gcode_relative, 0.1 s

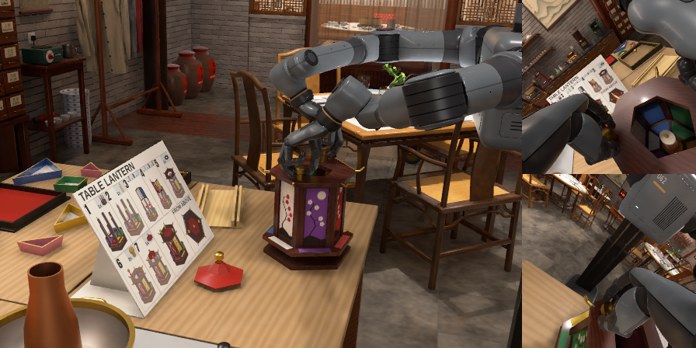R 495 -18 259, -1 0 -100, -100 8 1, 21, tips 16 28 124, 25 65 125, 6 65 125, -13 40 67. L 522 151 253, -1 0 -100, -100 -4 1, 22, tips 16 -27 124, 25 -65 125, 6 -66 124, -13 -40 67. Base. Camera 287 1460 712, 23 -91 -33, -97 -26 3

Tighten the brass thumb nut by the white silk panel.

T1 G91 G1 X-0.3 Y0.5 Z0.1 A0.0 B0.0 C-3.6 S4.4
T1 M100 (thumb) 0.8 7.6 -2.4
T1 M100 (index) 0.1 -4.3 -1.8
T1 M100 (middle) 0.0 -3.8 -2.8
T1 M100 (ring) 0.0 0.0 -2.1
T2 G91 G1 X0.0 Y0.0 Z0.0 A0.0 B0.0 C-3.8 S13.9
T2 M100 (thumb) 1.4 -5.9 -2.3
T2 M100 (index) 0.5 3.0 -1.4
T2 M100 (middle) 0.0 2.4 -1.0
T2 M100 (ring) 0.0 0.0 -1.1
